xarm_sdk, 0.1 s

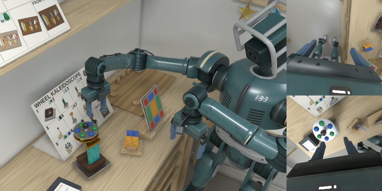R 506 -425 296, 1 -1 -100, -100 -3 0, 59. L 415 -31 339, 0 0 -100, 0 -100 0, 110. Base. Camera 1119 415 1145, -58 -55 -60, -72 69 6
right.set_servo_cartesian([506.2, -424.6, 296.2, -179.7, -0.4, -88.1])
right.set_gripper_position(459)
left.set_servo_cartesian([414.8, -31.3, 338.5, -180.0, 0.0, 0.0])
left.set_gripper_position(850)
base.move(0.0, 0.0, 0.0)

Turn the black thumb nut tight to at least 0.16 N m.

right.set_servo_cartesian([488.8, -417.0, 303.2, -180.0, -0.2, -88.1])
left.set_servo_cartesian([415.1, -31.4, 338.9, -180.0, 0.0, 0.0])
